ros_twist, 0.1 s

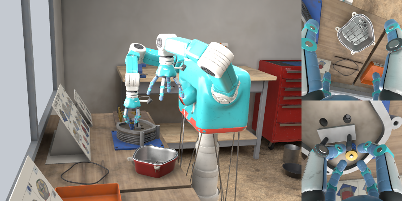R 407 -20 933, 0 1 -100, 79 62 0, 31, tips 0 -22 123, 22 0 123, 0 22 123, -22 0 123. L 299 240 1140, -1 1 -100, -90 43 1, 126, tips 0 73 123, 73 0 123, 0 -73 123, -73 0 123. Base. Camera 600 1528 1469, -18 -95 -26, -98 17 3

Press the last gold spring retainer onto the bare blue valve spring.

right_twist: {linear: {x: 0.003, y: -0.073, z: 0.109}, angular: {x: 0.00, y: 0.00, z: -0.04}}
right_gripper: {position: 0.032}
right_thumb: {thumb_x: 0.000, thumb_y: 0.000, thumb_z: 0.000}
right_index: {index_x: 0.000, index_y: 0.000, index_z: 0.000}
right_middle: {middle_x: 0.000, middle_y: 0.000, middle_z: 0.000}
right_ring: {ring_x: 0.000, ring_y: 0.000, ring_z: 0.000}
left_twist: {linear: {x: 0.000, y: 0.000, z: 0.000}, angular: {x: 0.00, y: 0.00, z: 0.00}}
left_gripper: {position: 0.126}
left_thumb: {thumb_x: 0.000, thumb_y: 0.000, thumb_z: 0.000}
left_index: {index_x: 0.000, index_y: 0.000, index_z: 0.000}
left_middle: {middle_x: 0.000, middle_y: 0.000, middle_z: 0.000}
left_ring: {ring_x: 0.000, ring_y: 0.000, ring_z: 0.000}
cmd_vel: {linear: {x: 0.000, y: 0.000}, angular: {z: 0.00}}
